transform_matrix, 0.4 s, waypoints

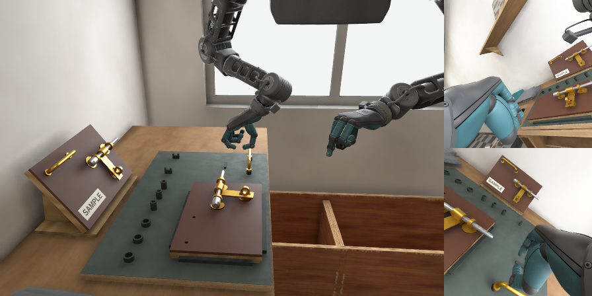R 145 -249 100, 0 0 -100, 0 -100 0, 8, tips 18 30 107, 18 64 107, 7 43 75, -10 40 66. L 347 -15 191, 34 -47 -82, -46 67 -58, 0, tips 21 -44 81, 18 -47 124, 6 -44 74, -10 -40 67. Camera 1132 -194 547, -91 -10 -41, -10 99 -2
right matrix: 1.000 0.001 0.003 0.145 0.001 -1.000 -0.002 -0.249 0.003 0.002 -1.000 0.100; gripper: 0.008; thumb: 0.018 0.030 0.107; index: 0.018 0.064 0.107; middle: 0.007 0.043 0.075; ring: -0.010 0.040 0.066
left matrix: -0.821 -0.462 0.335 0.347 -0.571 0.674 -0.469 -0.015 -0.010 -0.576 -0.817 0.191; gripper: 0.000; thumb: 0.021 -0.044 0.081; index: 0.018 -0.047 0.124; middle: 0.006 -0.044 0.074; ring: -0.010 -0.040 0.067

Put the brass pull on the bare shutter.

right matrix: 1.000 0.000 -0.001 0.097 0.000 -1.000 -0.002 -0.221 -0.001 0.002 -1.000 0.063; thumb: 0.017 0.030 0.107; middle: 0.006 0.043 0.075; ring: -0.010 0.040 0.067
left matrix: -0.821 -0.462 0.336 0.347 -0.572 0.674 -0.469 -0.015 -0.010 -0.576 -0.817 0.191; index: 0.017 -0.048 0.124; middle: 0.006 -0.043 0.075
